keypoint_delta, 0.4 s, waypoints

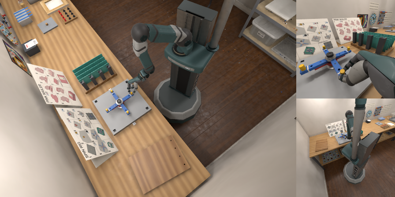R -220 1208 615, -18 73 -66, -95 4 30, 4, tips 16 34 124, 16 60 125, 7 45 63. Base. Camera 2100, -7 90 42, 100 8 0

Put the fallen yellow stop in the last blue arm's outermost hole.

R501490500513500497487501505t499491500i499509500m500499505 B500500500
